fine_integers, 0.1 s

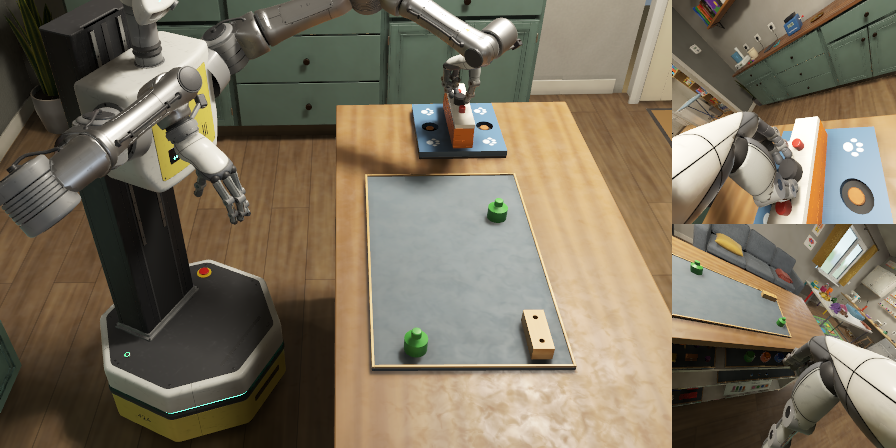R 379 -219 196, 0 0 -100, 98 -21 0, 104, tips 9 -10 133, 25 112 135, 7 113 135, -11 113 131. L 632 522 121, 0 0 -100, 91 -41 0, 30, tips 15 -27 134, 26 -73 135, 7 -73 136, -11 -44 71. Base. Camera 1110 -1109 1052, -36 68 -63, 89 45 -2
37866,-21864,19559,-24411,-19752,49,10370,876,-1001,13306,2489,11228,13491,652,11270,13534,-1136,11311,13134,63172,52243,12129,-26380,-17047,54,2997,1472,-2711,13401,2576,-7343,13541,696,-7313,13554,-1063,-4358,7099,0,0,0

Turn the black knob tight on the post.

37847,-21886,19564,-24414,-19751,53,10370,877,-993,13308,2491,11221,13493,655,11266,13535,-1140,11305,13136,63204,52216,12134,-26390,-17042,27,2736,1434,-2775,13390,2576,-7243,13541,696,-7213,13554,-1065,-4344,7049,-2,9,3
